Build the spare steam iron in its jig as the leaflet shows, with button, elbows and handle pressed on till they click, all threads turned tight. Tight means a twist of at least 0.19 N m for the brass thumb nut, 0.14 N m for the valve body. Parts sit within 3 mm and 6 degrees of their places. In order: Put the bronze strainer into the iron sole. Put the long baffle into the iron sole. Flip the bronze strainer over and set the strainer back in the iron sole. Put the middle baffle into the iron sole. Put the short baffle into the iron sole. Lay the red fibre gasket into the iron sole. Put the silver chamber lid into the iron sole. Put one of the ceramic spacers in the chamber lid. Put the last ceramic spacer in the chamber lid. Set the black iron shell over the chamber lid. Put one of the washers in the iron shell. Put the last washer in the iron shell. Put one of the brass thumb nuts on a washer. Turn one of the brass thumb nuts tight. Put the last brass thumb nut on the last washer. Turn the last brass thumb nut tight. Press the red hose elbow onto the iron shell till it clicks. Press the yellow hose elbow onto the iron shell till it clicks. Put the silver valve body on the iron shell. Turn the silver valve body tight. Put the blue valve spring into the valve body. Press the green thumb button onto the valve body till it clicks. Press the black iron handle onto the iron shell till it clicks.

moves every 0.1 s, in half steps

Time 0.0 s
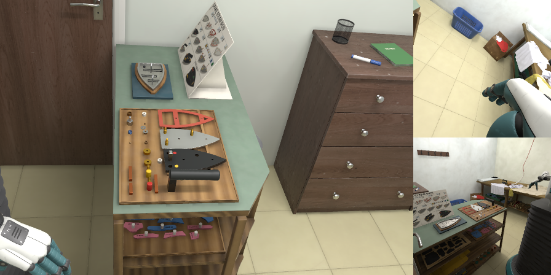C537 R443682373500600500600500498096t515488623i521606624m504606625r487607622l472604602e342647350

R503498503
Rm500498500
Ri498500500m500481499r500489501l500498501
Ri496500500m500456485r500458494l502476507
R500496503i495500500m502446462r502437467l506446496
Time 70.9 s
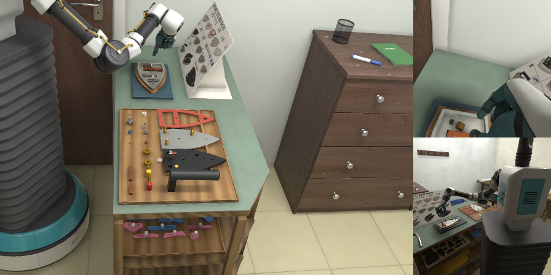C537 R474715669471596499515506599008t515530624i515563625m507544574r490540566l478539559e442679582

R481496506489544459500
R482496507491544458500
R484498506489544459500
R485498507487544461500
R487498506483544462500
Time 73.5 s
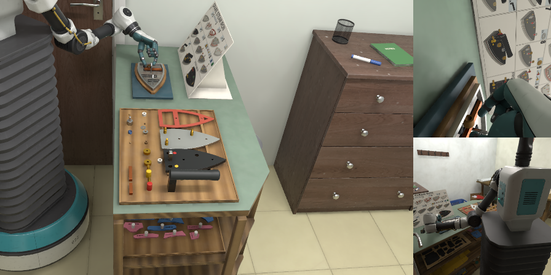C537 R468732673516571431597501523013t515527624i516567625m507544574r490540566l478539559e396694632

hold
hold
hold
R497498500
R497500500
R499502498502500499500
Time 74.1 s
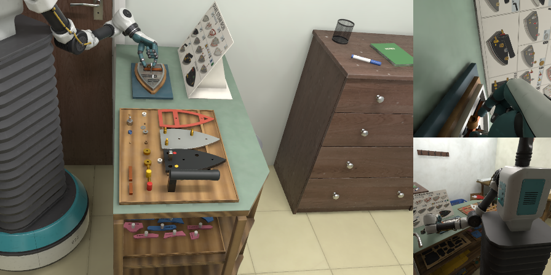C537 R468733673516571431597501524013t515527624i516567625m507544574r490540566l478539559e396694632

R499502498
R497502497
R497502500
R497502500
R497500500
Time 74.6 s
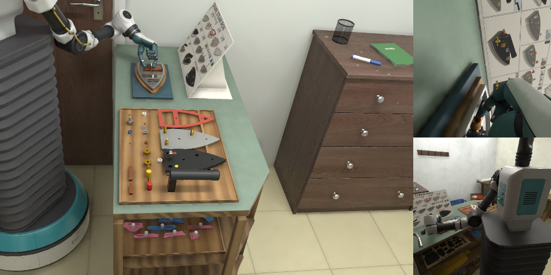C537 R468734673517571432597500524013t515527624i516567625m507544574r490540566l478539559e396694632

R499500498t500499500
R499496498
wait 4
Rt501500500
Rt501504500i500495500
Rt500504500
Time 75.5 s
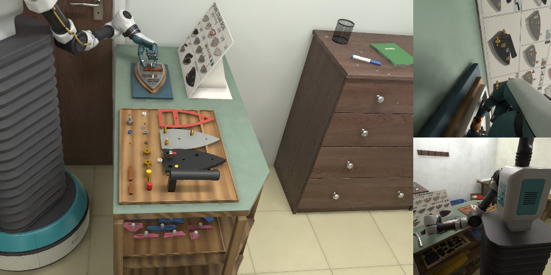C537 R468734673516571432597500524011t515528624i516564626m507544574r490540566l478539559e396694632

Rt500504500i500495500
Rt500504500i500494500
Rt500504500
Rt500501500i500498499
Rt501505498i501494497m500500499r500500499l501500499
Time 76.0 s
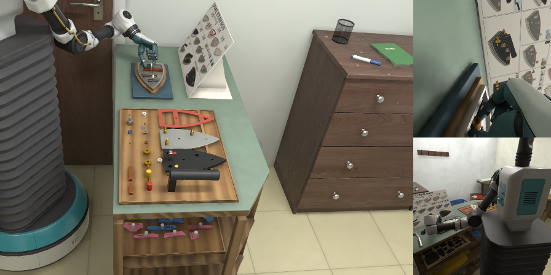C537 R468734673516571432597500524006t515531625i516560626m507544574r490540566l478539559e396694632

Rt501510497i502490496m500500497r500500497l501500497
hold
Ri501492498m500500497r500500497l501500497
Ri501493498m500500497r500500497
Rt501506498i500496499m500500497r500500497l500500498
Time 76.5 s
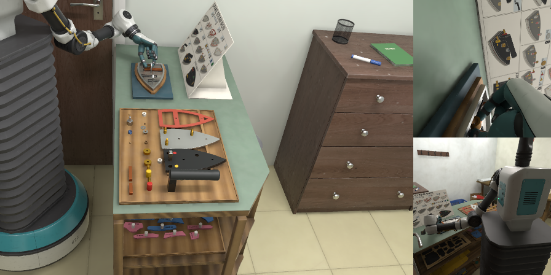C537 R468734673517571432597500524005t515531624i516559625m507544570r490540562l479539555e396694632

Rt501504499i500498499m500500497r500500497l500500498
Rm500500497r499501498l500501499
R496494498m500500499
R496488498
R497480500
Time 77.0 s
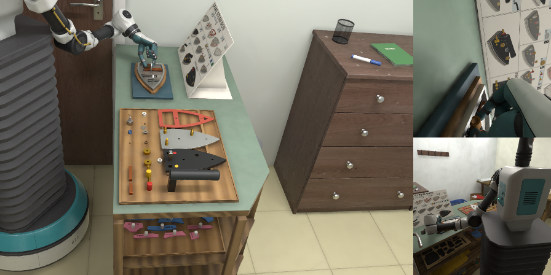C537 R468733673517571432597500524006t515531624i516560625m507544567r490541559l479540554e396694631

R499474498
R499466498
R497460500
R497454500
R497454500
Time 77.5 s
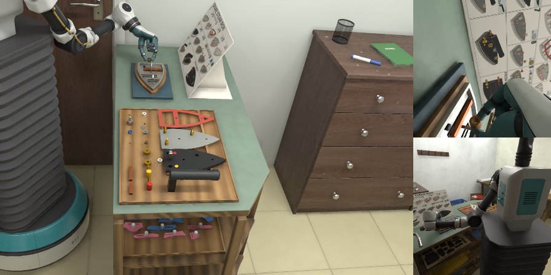C537 R468725673517571432597500524006t515531624i516560625m507544567r490541559l479540554e396694632

R499464498
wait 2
R497496500
R497496500
R497494500
R497488500
